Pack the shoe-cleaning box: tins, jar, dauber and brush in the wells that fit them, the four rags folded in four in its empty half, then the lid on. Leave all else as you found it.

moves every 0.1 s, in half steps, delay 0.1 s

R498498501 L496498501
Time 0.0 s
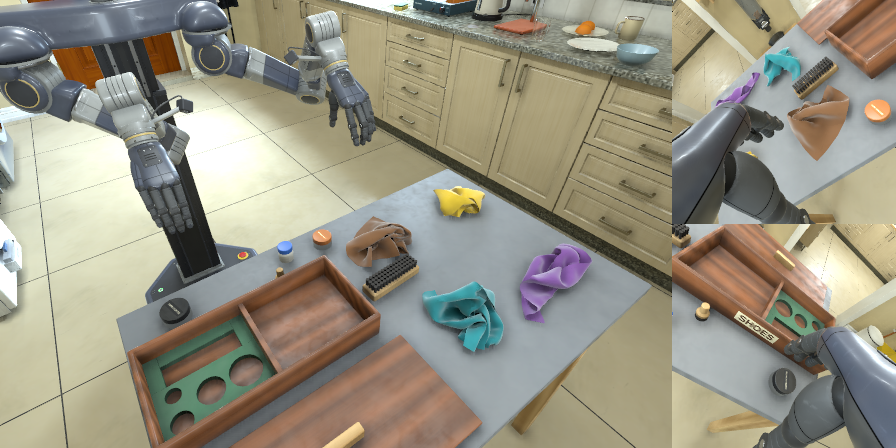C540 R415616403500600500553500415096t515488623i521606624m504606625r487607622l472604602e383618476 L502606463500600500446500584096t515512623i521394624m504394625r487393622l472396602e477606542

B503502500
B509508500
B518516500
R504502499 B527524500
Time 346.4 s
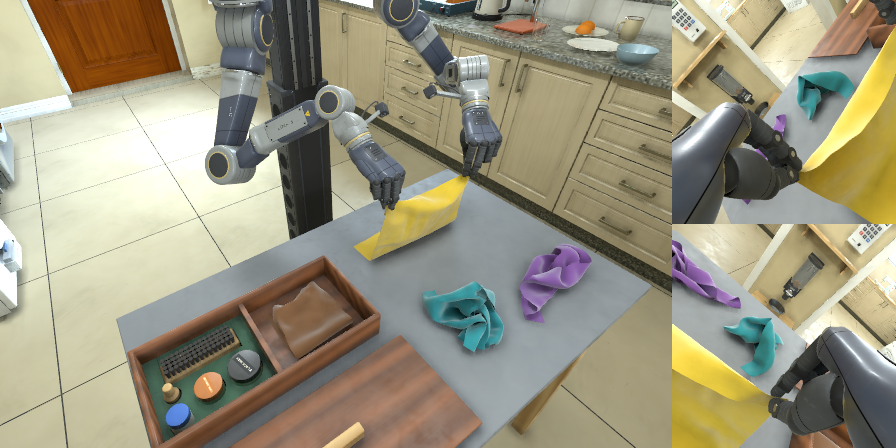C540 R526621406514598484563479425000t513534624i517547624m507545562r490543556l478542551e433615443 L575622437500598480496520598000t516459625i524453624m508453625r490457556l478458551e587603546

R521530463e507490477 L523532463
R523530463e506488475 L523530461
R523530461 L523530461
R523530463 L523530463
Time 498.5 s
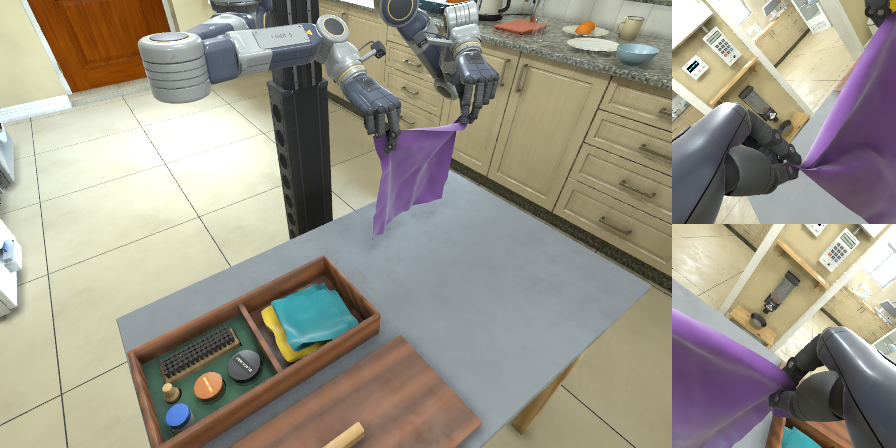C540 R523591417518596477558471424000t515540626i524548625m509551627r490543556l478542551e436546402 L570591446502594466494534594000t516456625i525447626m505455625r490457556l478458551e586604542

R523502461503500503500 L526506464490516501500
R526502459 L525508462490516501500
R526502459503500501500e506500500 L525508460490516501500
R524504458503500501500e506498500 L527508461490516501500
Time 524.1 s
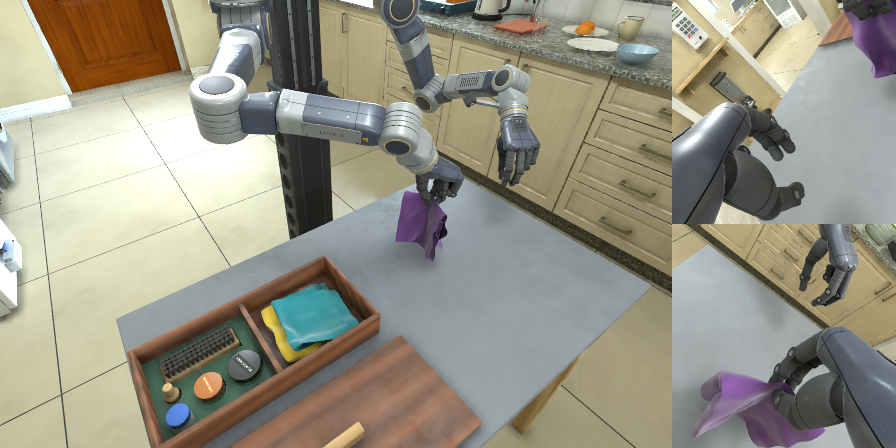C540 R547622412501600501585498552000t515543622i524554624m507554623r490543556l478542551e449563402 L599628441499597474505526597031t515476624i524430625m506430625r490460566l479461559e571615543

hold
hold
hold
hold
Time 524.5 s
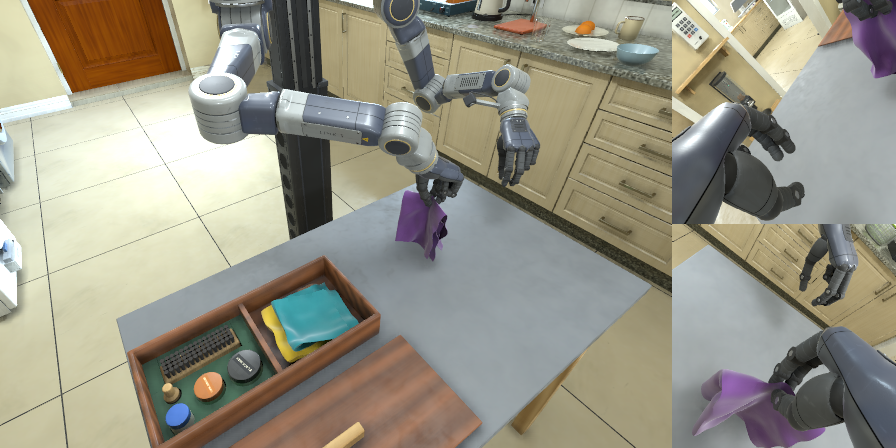C540 R547622412501600501585498552000t515543622i524554624m507554623r490543556l478542551e449563402 L599628441499597474505526597031t515476624i524430625m506430625r490460566l479461559e571615543

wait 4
R470502481499500498500
R444506460496498495500
R435506452496496495500e445512506
R437506452499496496500e452510508
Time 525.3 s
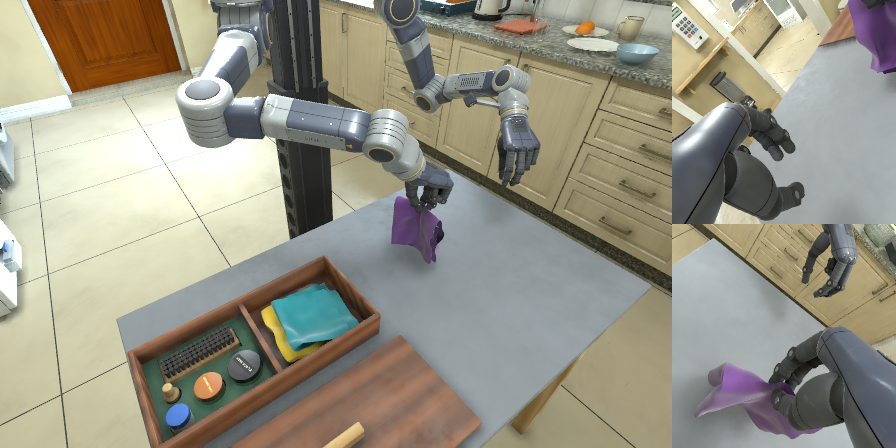C540 R538623405504600500584497554000t515543622i524554624m507554623r490543556l478542551e440565403 L599628441499597474505526597031t515476624i524430625m506430625r490460566l479461559e571615543

R437506452499498496500e454512509
R440506453496498495500e455512511
R440506455496496495500e461510511
R442506458499496496500e468510511
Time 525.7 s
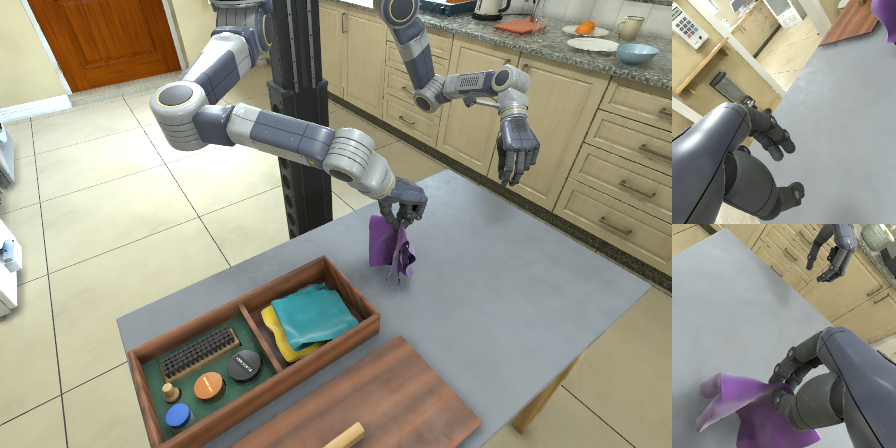C540 R526624395508600498583495555000t515543622i524554624m507554623r490543556l478542551e432567405 L599628441499597474505526597031t515476624i524430625m506430625r490460566l479461559e571615543

R447506463499498496500e472510511
R451506468497500497500e474508511
R454506471497500497500e476508510
R457506472497500497500e480506509
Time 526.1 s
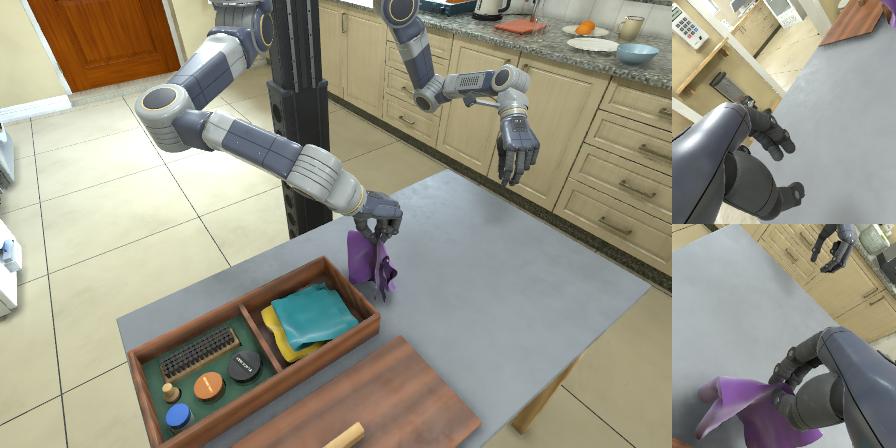C540 R514626385511599496582493556000t515543622i524554624m507554623r490543556l478542551e423570408 L598628441499597474505526597031t515476624i524430625m506430625r490460566l479461559e571615543

R458506474497500497500
R458506474499502496500
R458506474499500496500
R460506475497500497500
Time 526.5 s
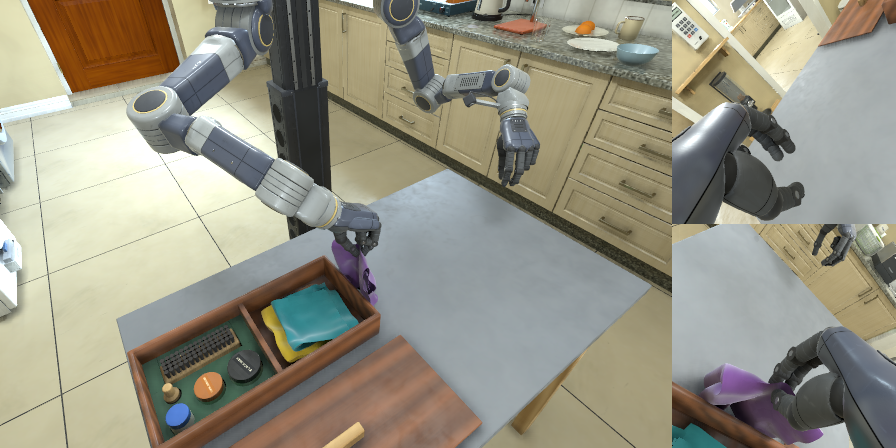C540 R504628379514599495582491556000t515543622i524554624m507554623r490543556l478542551e418572411 L598628441499597474505526597031t515476624i524430625m506430625r490460566l479461559e571615543

R463508477497500497500e489504506
R465510478499500496500e491502505
R466512480e494506506
R466512482499500498500e496508506
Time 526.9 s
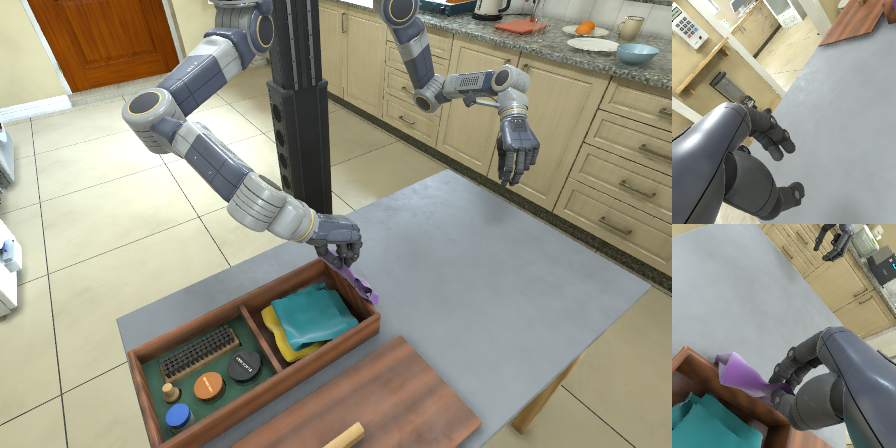C540 R498630374517598494582490556000t515543622i524554624m507554623r490543556l478542551e416573412 L598628441499597474505526597031t515476624i524430625m506430625r490460566l479461559e571615543

R466512482499500496500e494506506
R466512482
R466512482499502498500
R468512481499502496500
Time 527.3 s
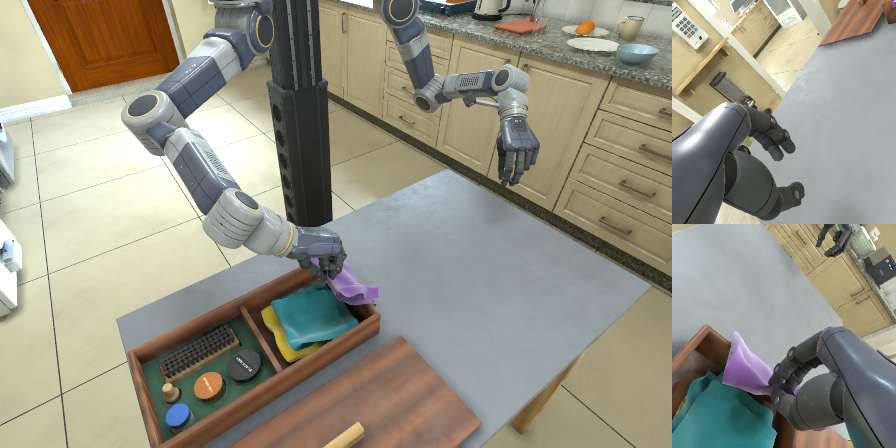C540 R489633369519598493582488556000t515543622i524554624m507554623r490543556l478542551e414575414 L598627441499597474505526597031t515476624i524430625m506430625r490460566l479461559e571615543

R469514483
R471516484499500498500
R471516484
R474516486499500498500
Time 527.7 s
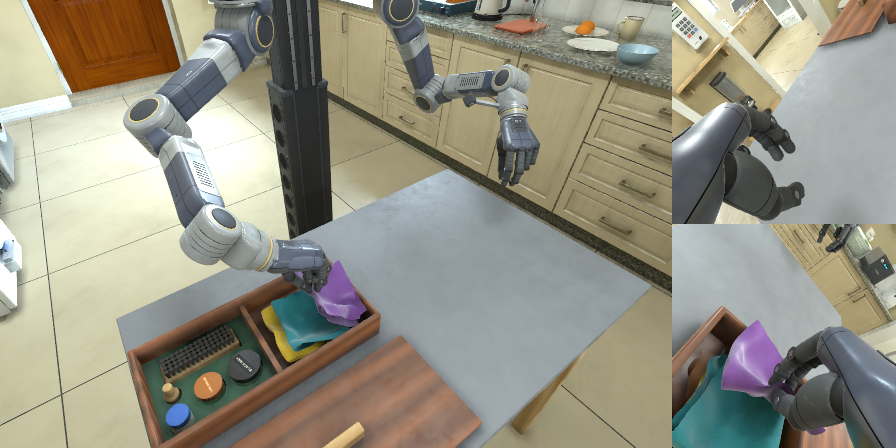C540 R483636365521597493582486556000t515543622i524554624m507554623r490543556l478542551e414577415 L598627441499597474505526597031t515476624i524430625m506430625r490460566l479461559e571615543

R475516487e507500496
R475516487e509498495
R477514489497500499500e509502495
R482512491
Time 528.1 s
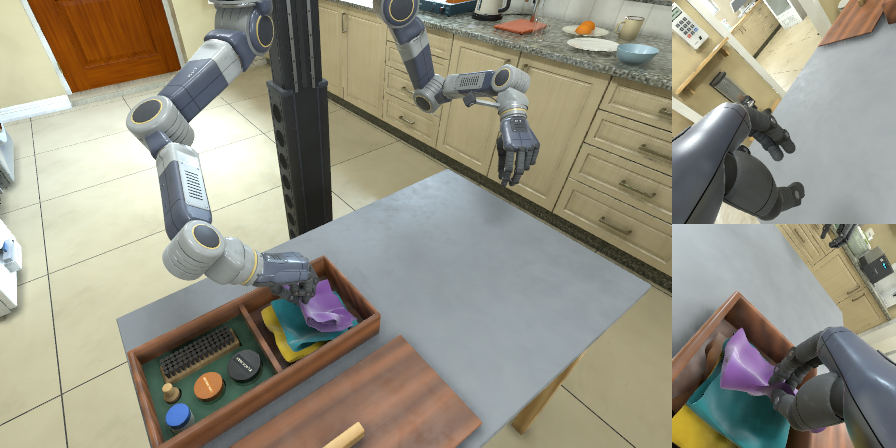C540 R477641361522597492582486556000t515543622i524554624m507554623r490543556l478542551e415577414 L598627441499597474505526597031t515476624i524430625m506430625r490460566l479461559e571615543

R483512493
R485512492
R485512492497500499500
R485510494
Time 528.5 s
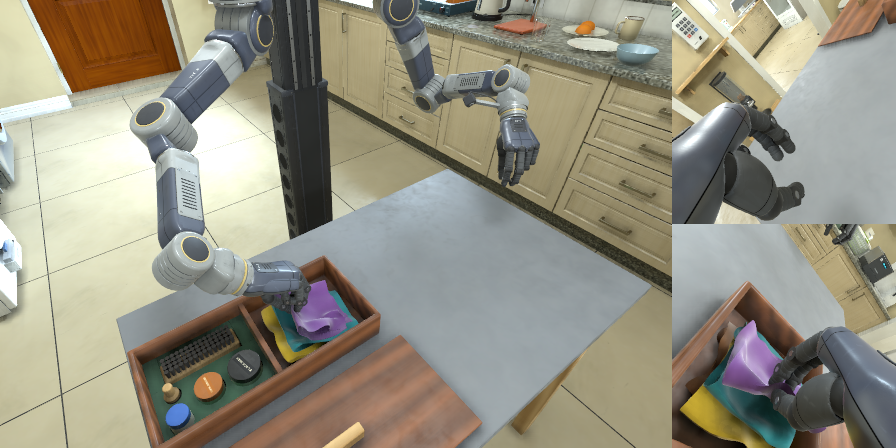C540 R474644359523597491581486556000t515543622i524554624m507554623r490543556l478542551e417578414 L598628441499597474505526597031t515476624i524430625m506430625r490460566l479461559e571615543

R491506497
hold
hold
hold
hold
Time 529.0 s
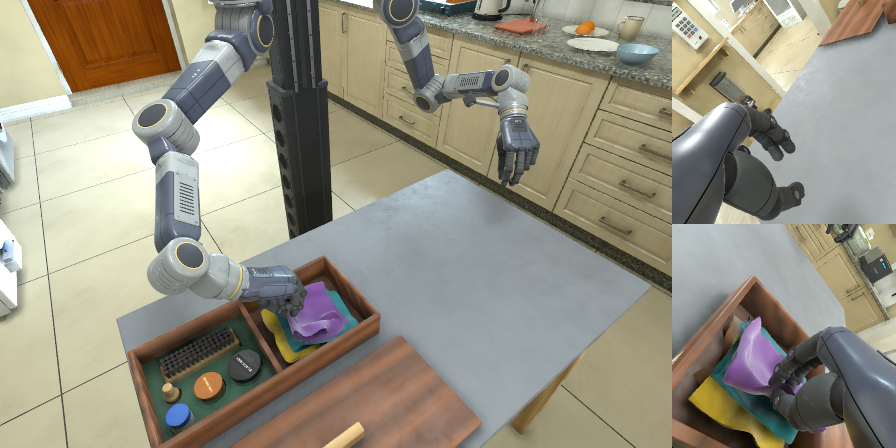C540 R473645358523597491582486556000t515543622i524554624m507554623r490543556l478542551e417579414 L598628441499597474505526597031t515476624i524430625m506430625r490460566l479461559e571615543

R499498503
R496504501
R494510500
R494512500
R494512500
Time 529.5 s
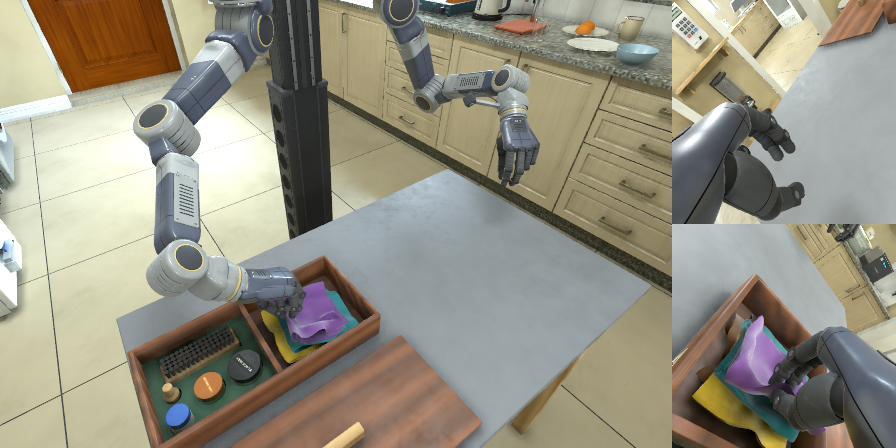C540 R472646358523597491582486556000t515543622i524554624m507554623r490543556l478542551e418579414 L598628441499597474505526597031t515476624i524430625m506430625r490460566l479461559e571615543

R496510499
R496508499
R496508501
R496510501
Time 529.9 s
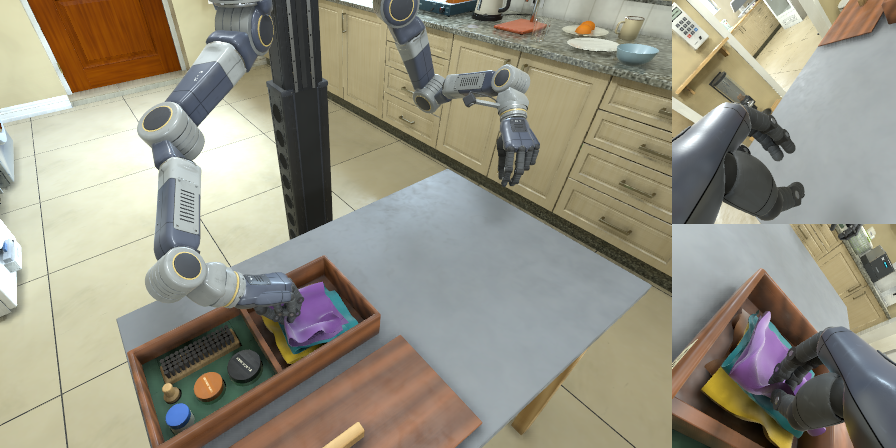C540 R471649357523597491582486556000t515543622i524554624m507554623r490543556l478542551e420580413 L598628441499597474505526597031t515476624i524430625m506430625r490460566l479461559e571615543

hold
hold
hold
hold
hold
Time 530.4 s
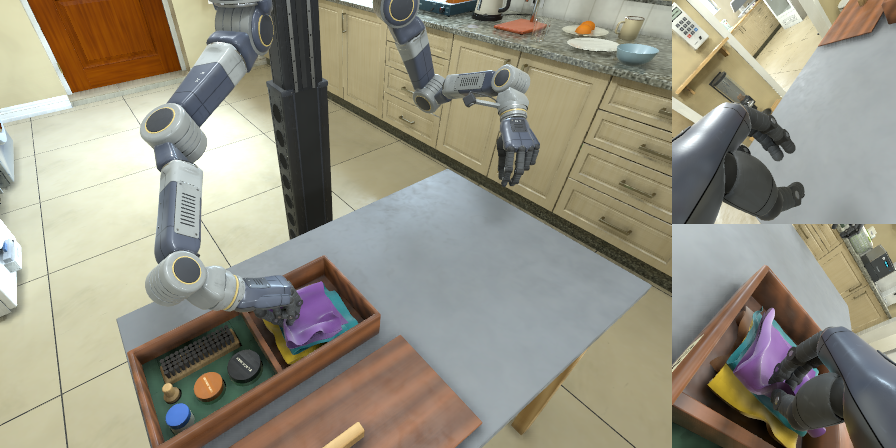C540 R470650357523597491582486556000t515543622i524554624m506554623r490543556l478542551e421580413 L598628441499597474505526597031t515476624i524430625m506430625r490460566l479461559e571615543

Rt502512495i498494498m499495498
Rt501503498i499500499m499500499r500499502l501499502
Rt500491501i500508500m500508501r500498507l501498505
Rt500485502i500511501m500512502r500498509
Rt499485503i500510502l500499503
Rt500492502i500505501m500505501r500499503l500500502
